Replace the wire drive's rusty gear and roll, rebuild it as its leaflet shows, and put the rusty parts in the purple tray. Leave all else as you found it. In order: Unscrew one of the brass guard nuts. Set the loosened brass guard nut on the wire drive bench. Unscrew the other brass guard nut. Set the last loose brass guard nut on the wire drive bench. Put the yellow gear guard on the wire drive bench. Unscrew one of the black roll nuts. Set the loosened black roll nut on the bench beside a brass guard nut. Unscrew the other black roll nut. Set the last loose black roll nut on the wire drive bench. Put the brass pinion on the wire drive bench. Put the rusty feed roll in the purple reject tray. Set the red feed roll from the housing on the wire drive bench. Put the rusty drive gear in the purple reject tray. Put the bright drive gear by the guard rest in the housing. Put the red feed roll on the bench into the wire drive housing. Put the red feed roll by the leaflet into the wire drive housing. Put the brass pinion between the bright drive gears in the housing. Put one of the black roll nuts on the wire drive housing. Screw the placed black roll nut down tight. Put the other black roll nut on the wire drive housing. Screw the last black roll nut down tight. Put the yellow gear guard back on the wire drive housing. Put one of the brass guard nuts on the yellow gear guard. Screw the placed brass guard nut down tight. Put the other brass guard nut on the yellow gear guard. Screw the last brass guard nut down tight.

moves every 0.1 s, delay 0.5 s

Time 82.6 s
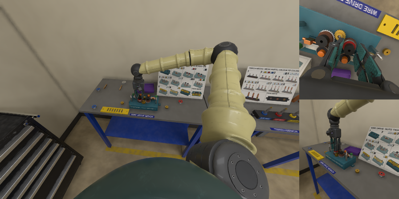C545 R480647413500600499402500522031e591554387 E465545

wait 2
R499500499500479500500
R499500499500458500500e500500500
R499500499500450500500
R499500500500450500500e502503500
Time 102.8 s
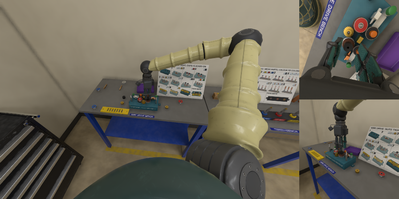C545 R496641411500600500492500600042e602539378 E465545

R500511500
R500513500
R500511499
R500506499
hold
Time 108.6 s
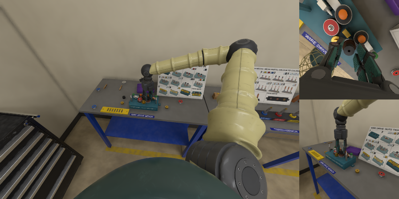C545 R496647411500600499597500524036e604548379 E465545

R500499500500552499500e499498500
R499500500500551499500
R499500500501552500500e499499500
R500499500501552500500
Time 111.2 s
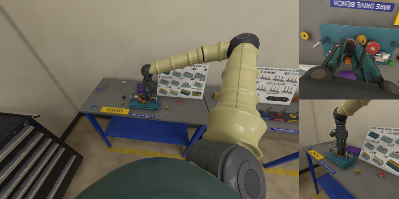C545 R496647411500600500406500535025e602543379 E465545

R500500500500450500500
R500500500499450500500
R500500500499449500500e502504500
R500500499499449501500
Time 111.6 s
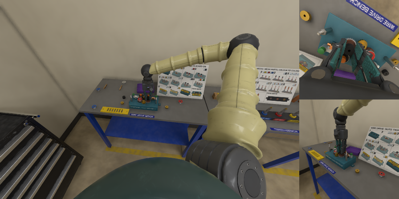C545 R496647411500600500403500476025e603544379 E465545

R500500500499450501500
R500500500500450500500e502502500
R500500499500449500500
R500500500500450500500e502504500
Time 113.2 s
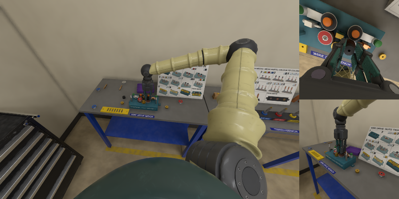C545 R496647411500600500599500515025e604548379 E465545

R499500499500491500500
R499500499500518500500
R500499499500540500500e500501500
R500499499500550500500
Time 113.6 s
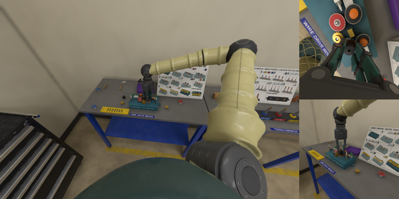C545 R496647411500600500562500579025e605549379 E465545

R500500500500553500500
R499500500500552500500e499499500
R499499499500552499500
R500499499500552499500e500499500
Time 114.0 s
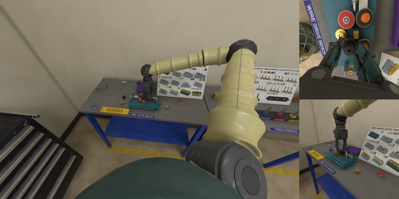C545 R496647411500600500562500578036e605549379 E465545

R499499500500552500500
R499500500500552500500
R499499499501552499500e500498500
R500499499501552499500
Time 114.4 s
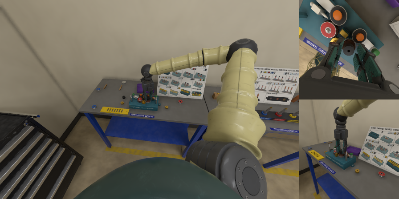C545 R496647411500600500599500511036e604548379 E465545

R500500499500551500500
R500500500500552500500e499498500
R499500500500552499500
R499499499500551499500e500498500
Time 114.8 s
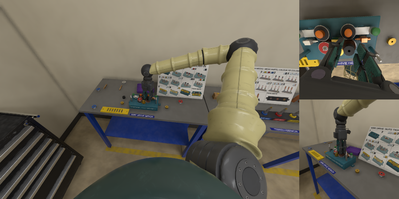C545 R496647411500600500578500437036e604547379 E465545

R499499499500552500500
R500500499500553500500e501497499
R500499500500552499500e499498500
R500499500500552499500
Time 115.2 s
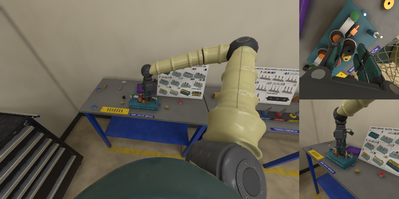C545 R497647411500600500511500401036e603546379 E465545

R499500500501552499500e499497500
R500500499501552500500
R500500499500551500500
R500499499500551500482e498497500
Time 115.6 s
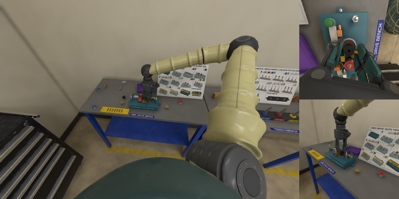C545 R496647411500600500437499422036e603545379 E465545

R499499500500538500500
R499499499500518500500
R500499499500491500500
R500499499500466500500e502503500
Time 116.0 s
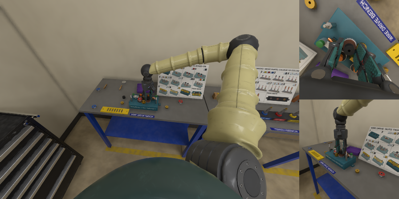C545 R497647411500600500401500489036e602543379 E465545

R500499499500452500500
R500499499500449500500e503505500
R500499499500450500500
R500499499500449500504
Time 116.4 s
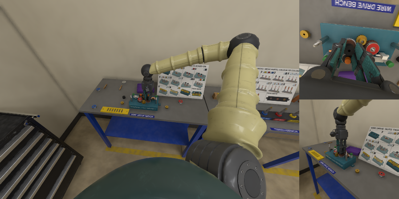C545 R496647411500600500405500532025e602542379 E465545

R500499499500449500500e501504500
R500499499499450500500
R500499499499450500500e503505500
R500499499500449501500
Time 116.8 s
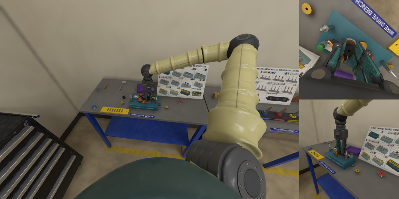C545 R496647411500600500407500464025e603544379 E465545

R500500500499449501500
R500500500499450500500e502502500
R500500500500450500500
R500500500500449500500e502503500
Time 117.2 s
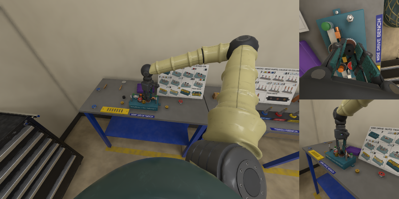C545 R496647411500600500457500410025e603545379 E465545

R500500500500449500500
R500500500499449500500e502503500
R500500500499449500500
R500500500500450500500
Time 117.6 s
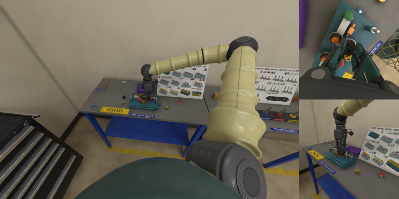C545 R497647411500600500531500405025e604547379 E465545

R500500500500450500500e501503500
R500500500500450500500
R500500500500449500500
R500500500499450500500e502502500
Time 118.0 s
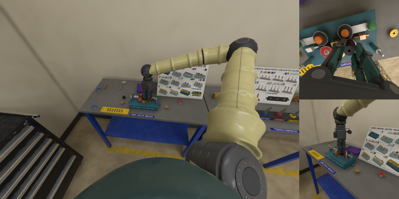C545 R496647411500600500589500454025e604548379 E465545

R500500500499450500500
R500500500500449501500
R500500500500461501500e501504500
R500500500500481500500
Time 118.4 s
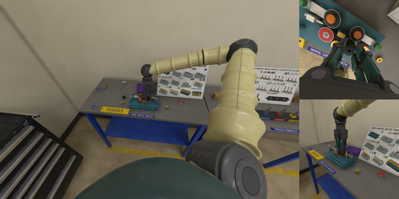C545 R496647411500600500596500528025e604548379 E465545

hold
hold
R500500500500502500515
R500500500500507500511
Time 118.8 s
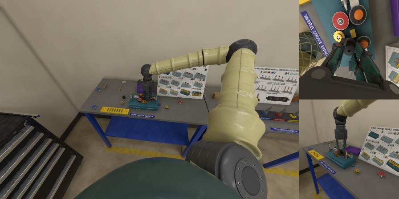C545 R496647411500600500552500585025e605549379 E465545

R500500500500524500500
R499499499500541500500
R499499499500548500500e499499500
R499500499500549500500
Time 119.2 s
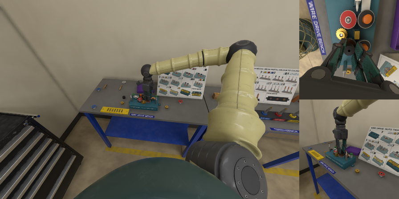C545 R496647411500600500545500590024e605550379 E465545

R500500499500550499500e501500500
R500499499500550499500
R499499500500549500500
R499499500500549500500e499498500
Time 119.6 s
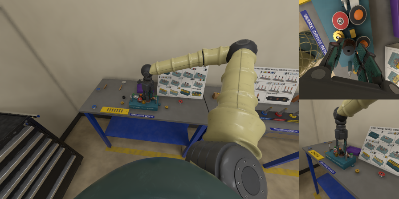C545 R496647411500600500578500563036e605549379 E465545

R500499499500550499500
R500500499500550499500e500499500
R499500500501550499500
R500500499501549499500
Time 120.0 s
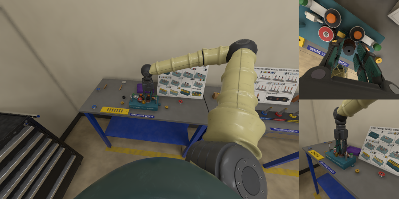C545 R496647411500600500600500492036e604548379 E465545

R499499499500550500500e499499500
R499499499500550500500
R500500500500549500500e499499500
R500500500501549500500
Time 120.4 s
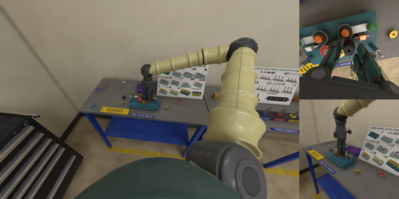C545 R496647411500600499568500426036e604547379 E465545

R500500499500550499500e500499500
R499499499500550499500
R499499500500551500500e499498500
R500499500500552500500
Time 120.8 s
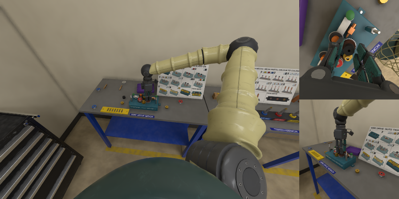C545 R496647411500600500499500400036e603546379 E465545

R501500499500552499500e499498500
R500500499500552499500
R499500499500552499500e499498500
R499499500501552500500
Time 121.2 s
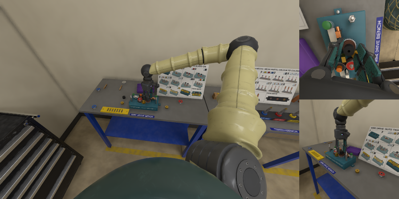C545 R496647411500600500431500428036e603545379 E465545

R500499500501552500500e498498500
R499499499500552500500
R499500499500552500500e498496500
R499499500500550499482
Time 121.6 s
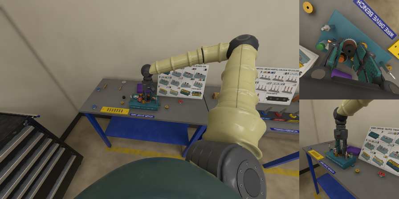C545 R497647411500600499400500498036e602544379 E465545

R500500499500534499500e499498500
R500499499500513500500
R500500500500486500500
R500500500500462500500e502502500
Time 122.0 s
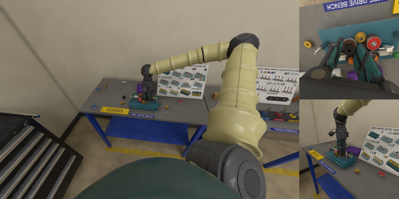C545 R496647411500600500428500569036e602542379 E465545

R500500500500451500500
R500500500500449501504e503505500
R500500500500450501500
R500500500500450500500e502505500
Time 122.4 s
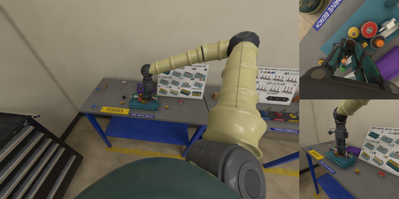C545 R496647411500600500459500591025e601541379 E465545

R500500500500449500500
R500500500500449501500
R500500500500449500500e503503500
R500500500500450500500
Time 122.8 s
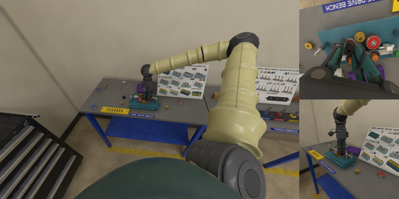C545 R496647411500600500409500541024e602543379 E465545

R500500500500450501500e502505500
R500500500500449501500
R500500500499449501500e502504500
R500500500499450500500
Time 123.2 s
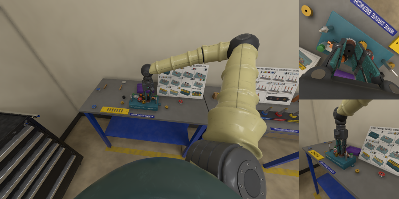C545 R496647411500600500406500467024e603544379 E465545

R500500500500450501500e501506500
R500500500500449501500
R500500500499449501500e501504500
R500500500499449500500
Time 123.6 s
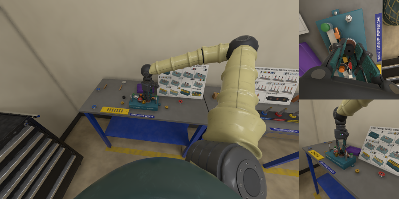C545 R496647411500600500454500411024e603545379 E465545

R500500499500450500500e501503500
R500500500500450500500
R500500500499449500500e500503501
R500500500500450500500
